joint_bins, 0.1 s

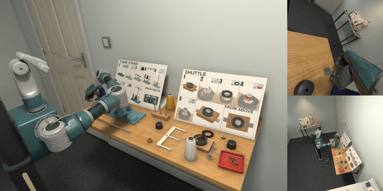R joints 94 -3 -87 72 124 -71 -77, 434 260 49, 12 16 -98, -81 59 0, 5, tips 17 32 106, 18 62 108, 6 44 74, -10 40 66, -21 39 59. Torso joints 519. Base. Camera -57 -882 664, 57 68 -46, 73 -68 -10

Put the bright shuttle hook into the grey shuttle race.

127 128 128 128 128 128 127 15 128 128 128 128 128 128 128 128 128 128 128 128 128 128 128 128 128 128 128
